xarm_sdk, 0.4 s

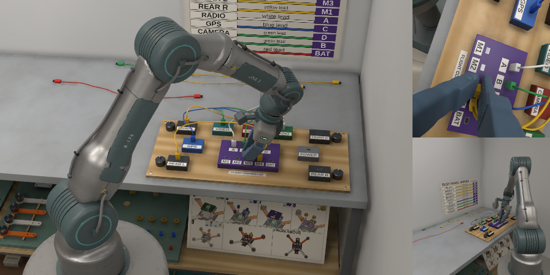R 252 -449 829, 19 29 -94, 93 -35 8, 6. Base. Camera -950 -66 1964, 74 -17 -65, -24 -97 -3
arm.set_servo_cartesian([252.2, -449.5, 828.6, 175.3, -19.4, 70.9])
arm.set_gripper_position(58)
base.move(0.0, 0.0, 0.0)

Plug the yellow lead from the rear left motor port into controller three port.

arm.set_servo_cartesian([256.1, -437.0, 823.8, 176.5, 9.5, 69.3])
arm.set_gripper_position(2)
